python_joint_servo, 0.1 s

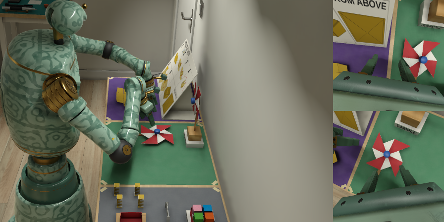R joints 49 17 -49 122 91 -143 94, 451 -55 121, 33 16 -93, 46 -89 1, 60. L joints 72 34 -74 107 85 -100 83, 523 110 84, 31 -11 -94, -28 -96 2, 58. Torso joints 283. Base. Camera 84 -1557 1162, 24 81 -54, 97 -24 8
right.servo_j([0.858, 0.301, -0.857, 2.122, 1.588, -2.500, 1.642])
right.gripper.move(0.060)
left.servo_j([1.261, 0.586, -1.298, 1.859, 1.475, -1.748, 1.456])
left.gripper.move(0.058)
torso.move(0.283)
base.move(0.000, 0.000, 0.000)

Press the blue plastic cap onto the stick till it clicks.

right.servo_j([0.913, 0.348, -0.901, 2.158, 1.665, -2.498, 1.721])
left.servo_j([1.261, 0.586, -1.298, 1.858, 1.474, -1.748, 1.454])
